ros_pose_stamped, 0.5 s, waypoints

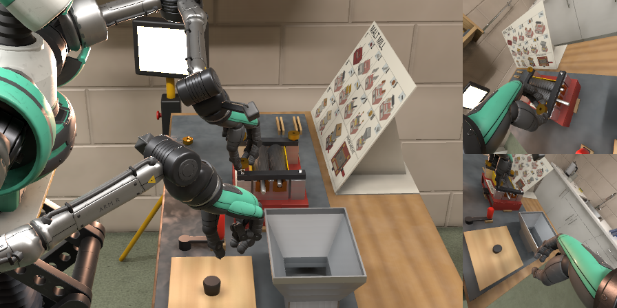R 415 -269 202, 0 0 -100, 82 57 0, 18, tips 15 31 124, 23 63 125, 6 64 125, -10 40 66, -21 39 60. L 453 69 160, 2 1 -100, -64 -76 -2, 16, tips 15 -32 124, 24 -62 125, 5 -64 125, -10 -43 56, -22 -42 51. Base. Camera 385 -1152 858, 3 87 -49, 100 -4 0
right_pose: {position: {x: 0.4146, y: -0.2695, z: 0.2025}, orientation: {x: -0.465, y: -0.885, z: 0.001, w: 0.002}}
right_gripper: {position: 0.0178}
right_thumb: {thumb_x: 0.0152, thumb_y: 0.0308, thumb_z: 0.1243}
right_index: {index_x: 0.0234, index_y: 0.0634, index_z: 0.1250}
right_middle: {middle_x: 0.0057, middle_y: 0.0637, middle_z: 0.1250}
right_ring: {ring_x: -0.0101, ring_y: 0.0402, ring_z: 0.0659}
right_little: {little_x: -0.0211, little_y: 0.0388, little_z: 0.0595}
left_pose: {position: {x: 0.4529, y: 0.0690, z: 0.1602}, orientation: {x: -0.939, y: 0.343, z: -0.007, w: 0.008}}
left_gripper: {position: 0.0164}
left_thumb: {thumb_x: 0.0151, thumb_y: -0.0318, thumb_z: 0.1240}
left_index: {index_x: 0.0238, index_y: -0.0620, index_z: 0.1253}
left_middle: {middle_x: 0.0052, middle_y: -0.0643, middle_z: 0.1248}
left_ring: {ring_x: -0.0100, ring_y: -0.0430, ring_z: 0.0558}
left_little: {little_x: -0.0217, little_y: -0.0417, little_z: 0.0508}
base: {forward: 0.0000, left: 0.0000, turn_left: 0.000}

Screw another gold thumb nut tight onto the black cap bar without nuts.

right_pose: {position: {x: 0.4140, y: -0.2696, z: 0.2030}, orientation: {x: -0.466, y: -0.885, z: 0.000, w: 0.002}}
right_gripper: {position: 0.0175}
right_thumb: {thumb_x: 0.0152, thumb_y: 0.0313, thumb_z: 0.1243}
right_middle: {middle_x: 0.0063, middle_y: 0.0641, middle_z: 0.1251}
right_ring: {ring_x: -0.0103, ring_y: 0.0408, ring_z: 0.0650}
right_little: {little_x: -0.0216, little_y: 0.0387, little_z: 0.0599}
left_pose: {position: {x: 0.4527, y: 0.0687, z: 0.1535}, orientation: {x: -0.939, y: 0.343, z: -0.007, w: 0.008}}
left_gripper: {position: 0.0014}
left_thumb: {thumb_x: 0.0173, thumb_y: -0.0505, thumb_z: 0.1181}
left_index: {index_x: 0.0220, index_y: -0.0522, index_z: 0.1225}
left_middle: {middle_x: 0.0058, middle_y: -0.0560, middle_z: 0.1216}
left_ring: {ring_x: -0.0104, ring_y: -0.0426, ring_z: 0.0558}
left_little: {little_x: -0.0206, little_y: -0.0400, little_z: 0.0524}
